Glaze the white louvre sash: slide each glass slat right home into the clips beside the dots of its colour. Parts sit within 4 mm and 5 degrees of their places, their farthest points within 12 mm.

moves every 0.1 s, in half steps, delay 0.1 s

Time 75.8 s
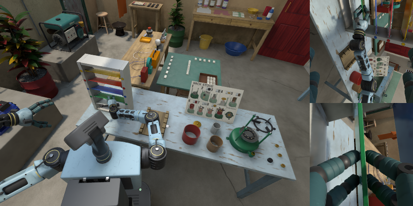C548 R419740472464525590513406531003t519491630i519511631m481510632r481490631e508707394 L369671376550555567526417549112t519566631i519434631m481434631r481566631e341689280

R492480460t500479500i500523500m500522499r500475499e505490502
R485468435t500476500i500522500m500523500r500476500e508484504
R480460416t500483500m500516500r500483500e506482504
R475452403r500493500e506480504
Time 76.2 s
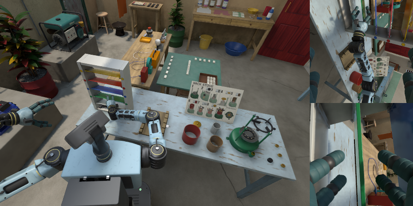C548 R418737467464525590513406531046t519469631i519531631m481530631r481469631e509706394 L369671376550555567526417549112t519566631i519434631m481434631r481566631e341689280

R475448396i500503500e501482504
R473446391e491482503
R472446389e488482502
R472446389e479484501
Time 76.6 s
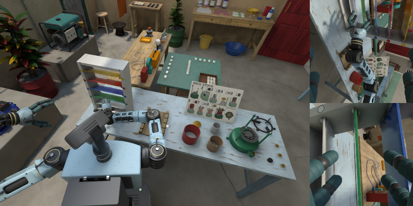C548 R414730451464525590513406531055t519464631i519535631m481535631r481465631e509703395 L369671376550555567526417549112t519566631i519434631m481434631r481566631e341689280

R474448393e475482501
R479456408
R482466428
R490478455
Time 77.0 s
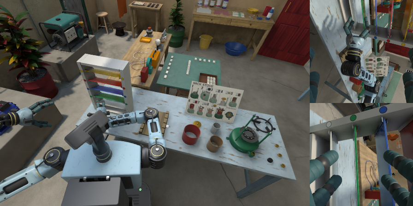C548 R410723436463525590513406531055t519464631i519535631m481535631r481465631e506700395 L369671376550555567526417549112t519566631i519434631m481434631r481566631e341689280

R495488474
hold
hold
hold
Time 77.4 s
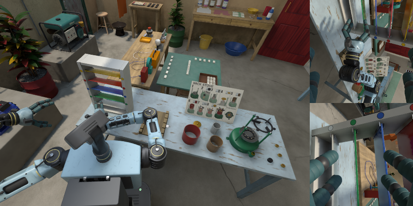C548 R409721432464525590513406531055t519464631i519535631m481535631r481465631e504700395 L369671376550555567526417549112t519566631i519434631m481434631r481566631e341689280

hold
hold
hold
R504498499
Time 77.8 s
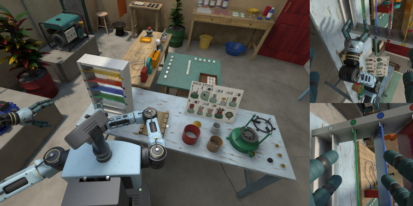C548 R409721432464525590513406531055t519464631i519535631m481535631r481465631e504700395 L369671376550555567526417549112t519566631i519434631m481434631r481566631e341689280

hold
hold
hold
hold
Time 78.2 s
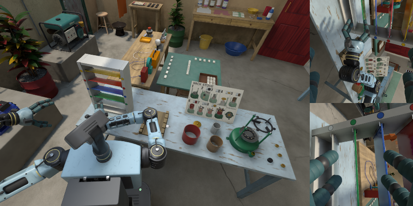C548 R409721432464525590513406531055t519464631i519535631m481535631r481465631e504700395 L369671376550555567526417549112t519566631i519434631m481434631r481566631e341689280

done
